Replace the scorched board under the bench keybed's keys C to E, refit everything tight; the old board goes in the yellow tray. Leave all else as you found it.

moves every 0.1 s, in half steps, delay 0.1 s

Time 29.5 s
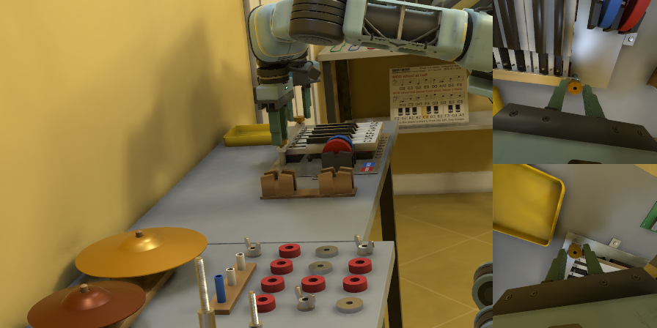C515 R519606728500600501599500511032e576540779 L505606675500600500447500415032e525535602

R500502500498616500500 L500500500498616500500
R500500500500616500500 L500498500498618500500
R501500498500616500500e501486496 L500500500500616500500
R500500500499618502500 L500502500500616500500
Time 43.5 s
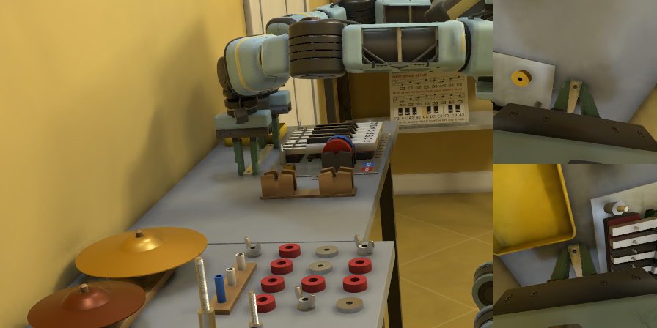C515 R500619718500600500597500475019e562549760 L487619666500600500403500525020e523548600

hold
hold
hold
R498496500 L500492500
R500482500 L500470500
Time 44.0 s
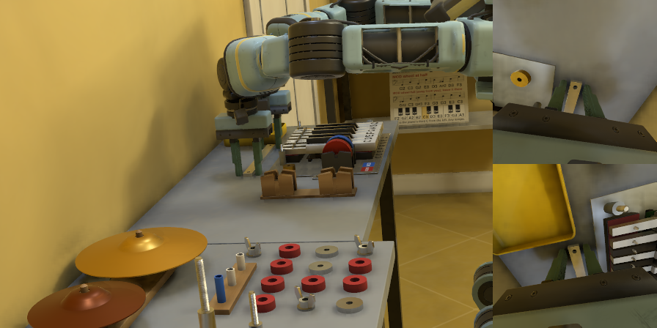C515 R500619718500600500597500475031e562549761 L487619666500600500403500525032e523548600

R502466501 L509448504500508500500
R505448511 L531438511500532500500
R508442527 L557442516500558500486
R512450551 L575452522500578500500
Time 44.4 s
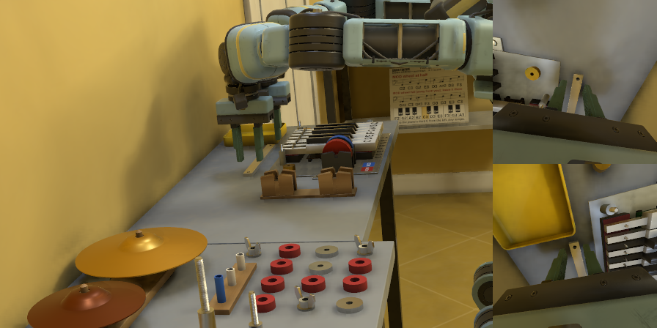C515 R500611719499600500597500475031e564544763 L491609667500600500408499540032e524542598

R516462568 L584464526498588499500
R520470576 L588470527498592499500e505476503
R518472578 L590470526500594500500
R518472578 L590468526500594500500
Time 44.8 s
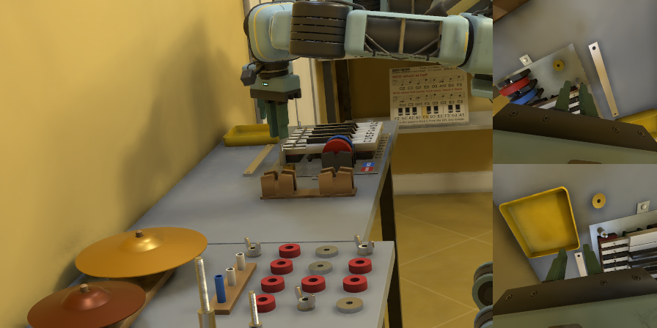C515 R504602734499600500597500475031e572541774 L510600672499600500453500588018e525537597

R519474574 L586474525498590499500
R516476568e533488535 L575488524498584499500
R513480557e524488525 L557506517500566498500
R509486539e519494518 L533526509500534498500
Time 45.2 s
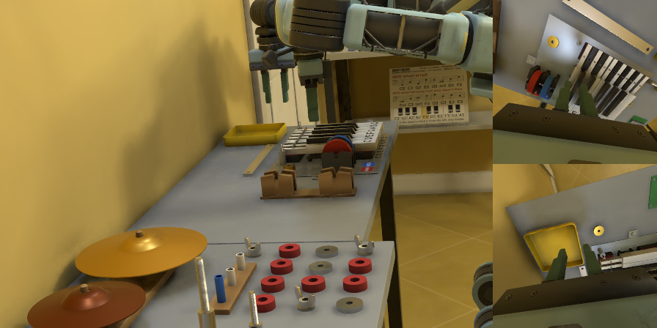C515 R508597748499600499597500475031e578539781 L526596676499600500510500600018e525536600

R505490523e511494510 L511532504
L502522501
R500500502
hold
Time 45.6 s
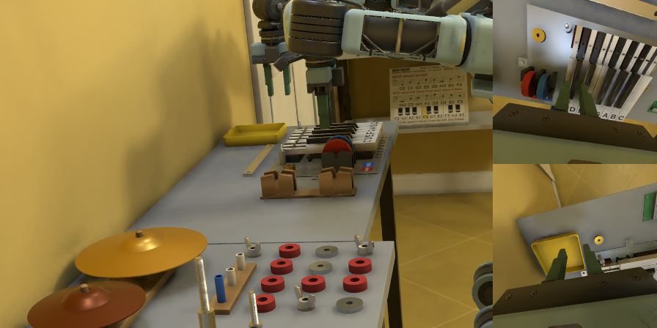C515 R509595754500600499597500475031e581538783 L530601678500600500525500597018e524539602

hold
L498518499
L496534499
L498538500
L500530500
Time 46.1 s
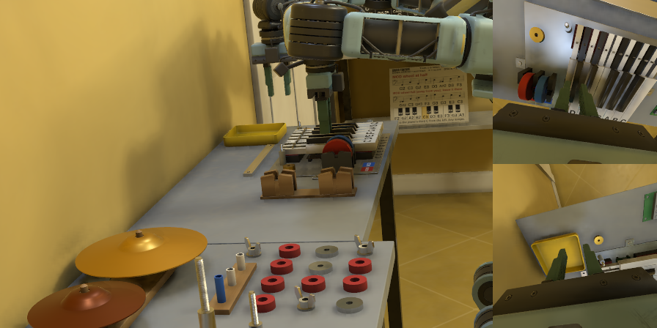C515 R509595754500600500597500475031e581538783 L530606677500600500525500597018e524542602

L500518500e500500500
Le500498500
hold
L500500500500500500482
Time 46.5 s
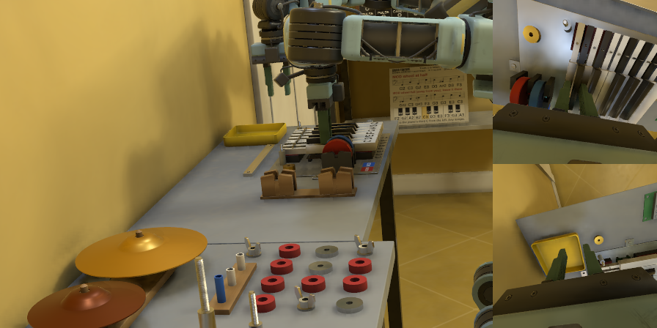C515 R509595754500600500597500475031e581538783 L530609678500600500525500597018e524543602

hold
hold
hold
hold
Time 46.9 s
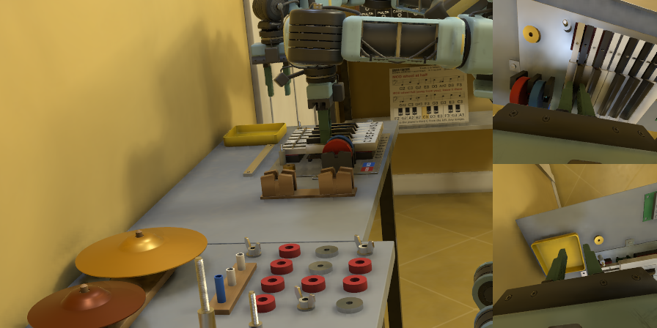C515 R509595754500600500597500475031e581538783 L530609678500600500525500597010e524543602

hold
L500478500
L500456500
L498432499
L486422491
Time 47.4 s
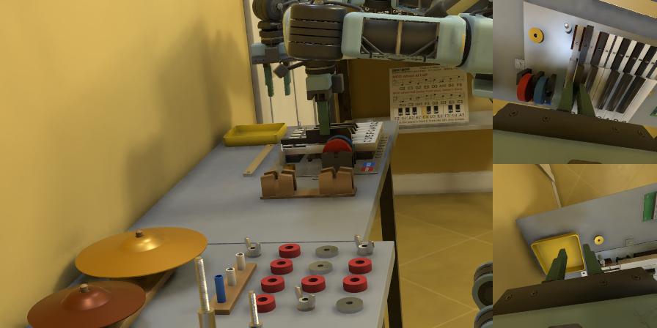C515 R509595754500600500597500475031e581538783 L530603677500600500525500597010e524541602

L449450473e507478470
L411488453e504500456
L393510445e502516454
L390518443e500520465
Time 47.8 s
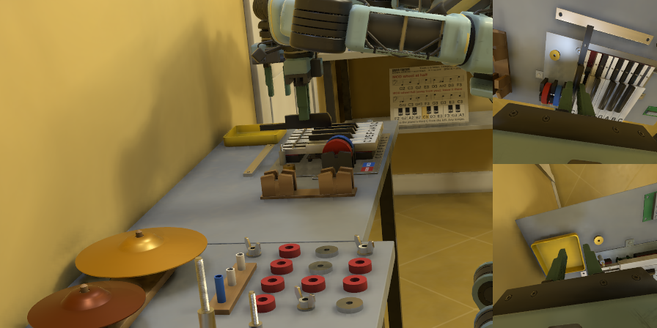C515 R509595754500600500597500475031e581538783 L516594671500600500525500597010e525537596

L392522443
L390524443
L395532444
L404542450
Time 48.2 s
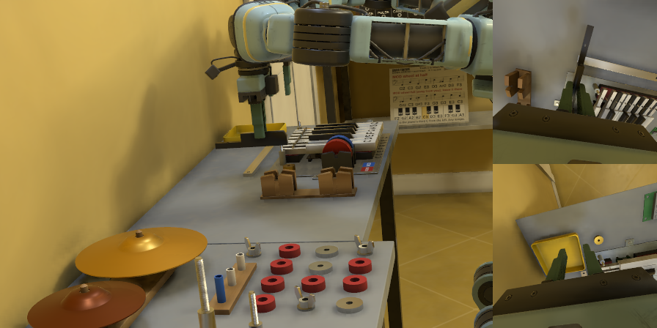C515 R509595754500600500597500475031e581538783 L492599659501600500525500597010e525542590

L439558469500500502500
L475568489
L496556501
L500534502
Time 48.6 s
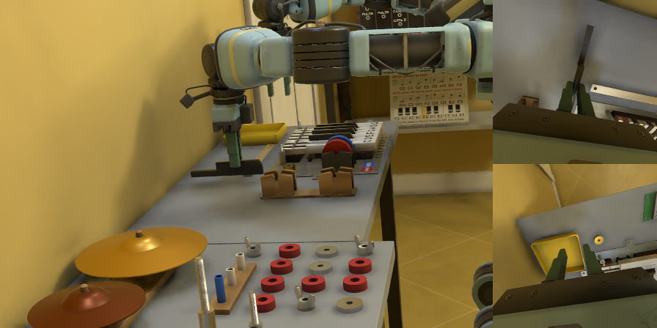C515 R509595754500600500597500475031e581538783 L481612653500600500525500597010e524549590

L500516502
hold
hold
L500502502500500500514
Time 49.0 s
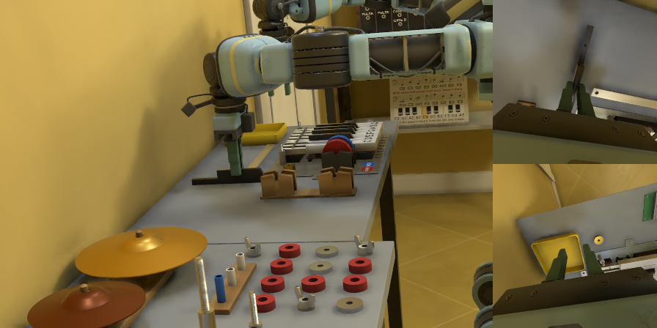C515 R509595754500600500597500475031e581538783 L481615653500600500525500597010e524551590

hold
hold
hold
L500496500
R501500504 L500476500
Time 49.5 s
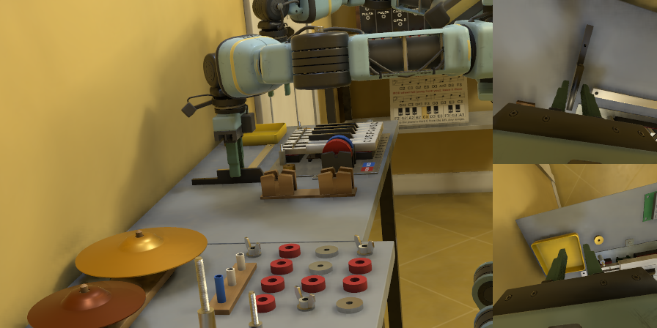C515 R509595754500600500597500475031e581538783 L481615654500600500525500597024e524551590

R501500506 L505454503e503472497
R502500508 L528442516e504460499
R502500510 L553444533500500500494e504466499
R503500512 L575462548e502478508
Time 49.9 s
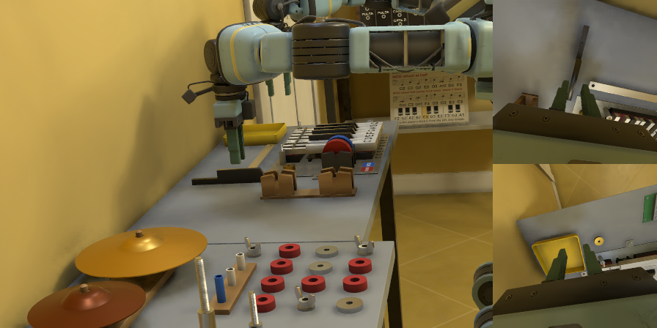C515 R510595755500600500597500475031e581538784 L485605656500600500525500597024e525545590

R503500512 L589482555e500482516
R503500512 L594490560
R503500514 L594492560
R503500514 L594492562
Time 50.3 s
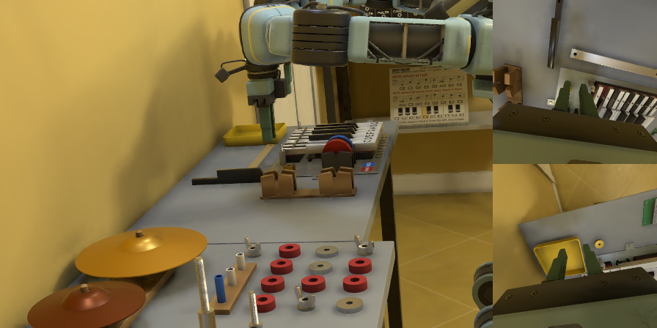C515 R510595757500600500597500475031e583538785 L505601668499600500525500597018e524541595

R503500512 L594490560
R502500508 L592492559
R501500506 L582494553
R501500506 L558504538e503488538
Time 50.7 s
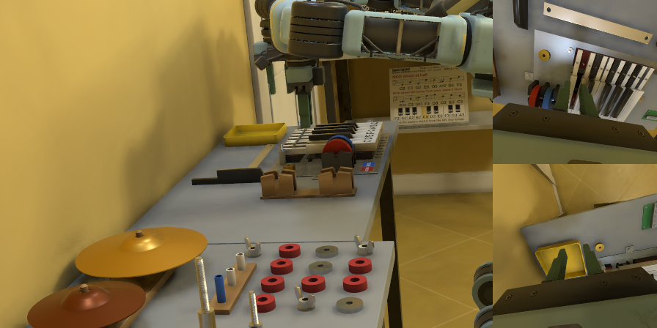C515 R511595760500600500597500475031e583538786 L523599679499600500525500597018e524539602

L534516521e502496524
R500500502 L514514509e500502508
Le499506502
hold
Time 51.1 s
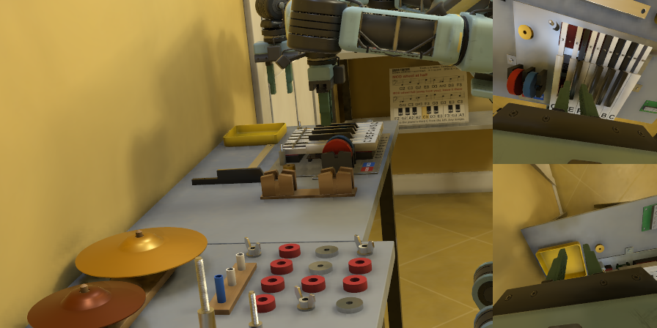C515 R511595760500600500597500475031e584539786 L532601684500600500525500597018e525539608

hold
L500518500
L500534500
L500540500
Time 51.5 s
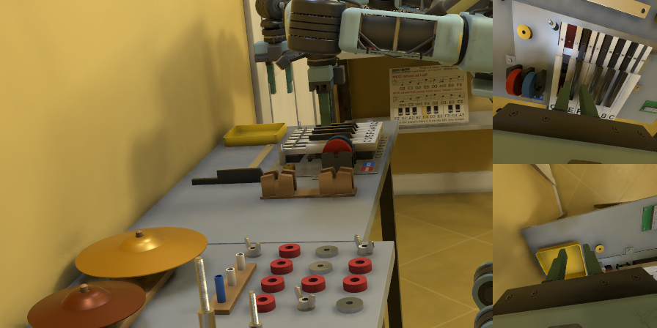C515 R511595761500600500597500475031e584538786 L532602684500600500525500597018e525539608

L500532500
L500518500
hold
hold
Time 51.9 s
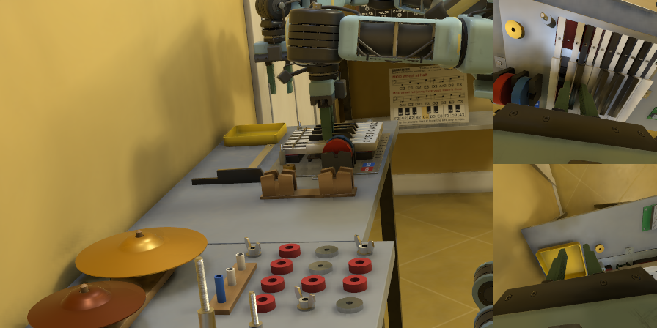C515 R511595760500600500597500475031e584538786 L532609684500600500525500597018e524543609

L500500500500500500482
hold
hold
hold
hold
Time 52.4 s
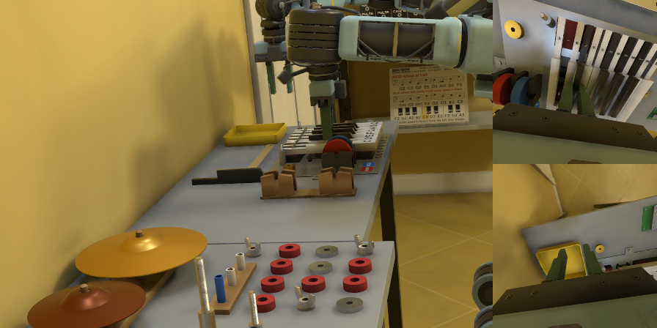C515 R511595760500600500597500475031e584538786 L532609684500600500525500597010e524543609

hold
L500480500
L500456500
L494432501
L484426502500494500500
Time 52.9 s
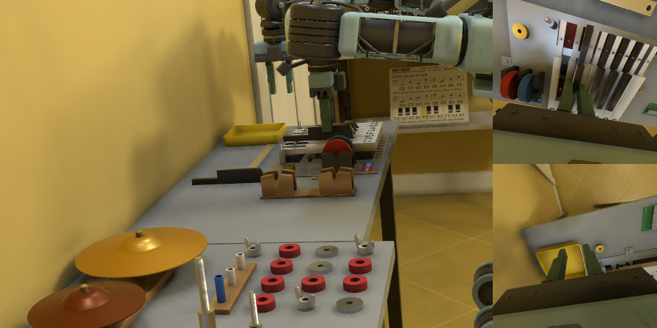C515 R511595760500600500597500475031e584538786 L532603684500600500525500597010e524541608

L449454503500458500500e507472503
L414492508500418500500e503492512
L394516510500400500500e499508523
L385524510500398500500e499516529
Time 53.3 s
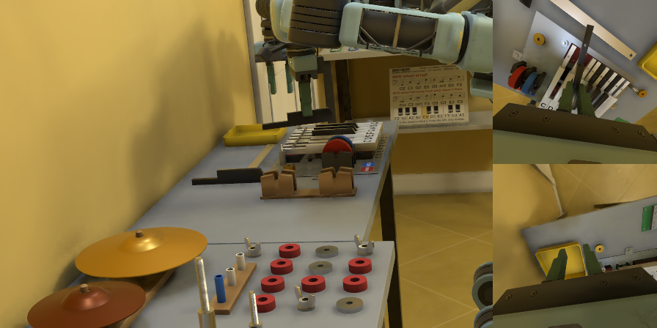C515 R511595760500600500597500475031e584539786 L518595686500600500484500599010e525536609

L383528511502398501500e498520537
L385528510500400502500e503522547
L394526510500406502500
L406530510500412502500
